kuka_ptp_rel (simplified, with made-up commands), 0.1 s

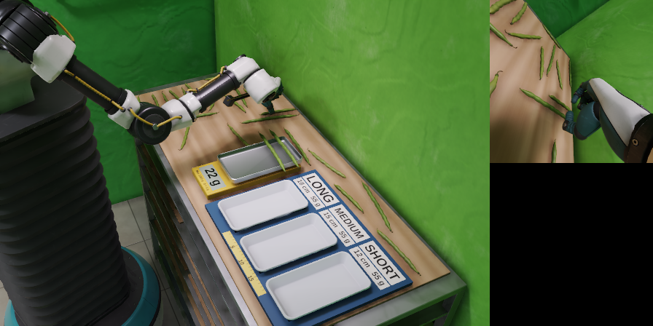R joints 30 25 74 56 -63 -70, 617 -346 67, 42 -7 -91, 59 78 21, 9, tips 18 30 107, 18 64 108, 7 44 74, -10 40 66, -21 39 59. Torso joints 428. Base. Camera -376 -1231 966, 54 54 -65, 71 -70 0

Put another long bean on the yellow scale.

PTP_REL {A1 0.43, A2 -0.55, A3 -2.32, A4 0.68, A5 0.70, A6 -2.33}
GRIP(8.9)
